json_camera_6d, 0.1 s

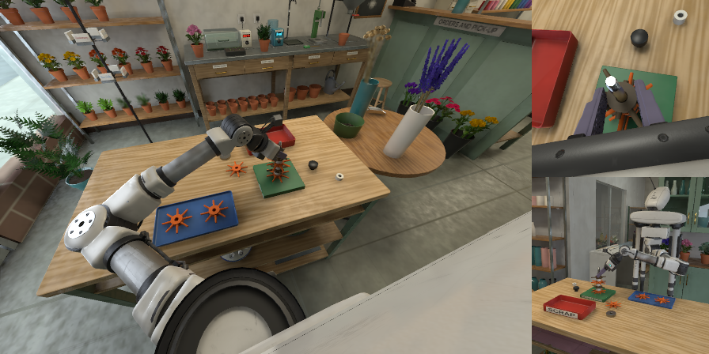R 48 -88 638, 54 14 83, 63 58 -51, 36. Base. Camera 560, 0 -66 -75
{"arm": {"position": [0.048, -0.088, 0.638], "rotation": [0.550, -0.804, -0.226, 0.634, 0.578, -0.513], "gripper": 0.036}, "base": [0.000, 0.000, 0.000]}

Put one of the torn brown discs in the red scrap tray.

{"arm": {"position": [0.048, -0.088, 0.638], "rotation": [0.550, -0.804, -0.226, 0.634, 0.578, -0.513], "gripper": 0.024}, "base": [0.000, 0.000, 0.000]}
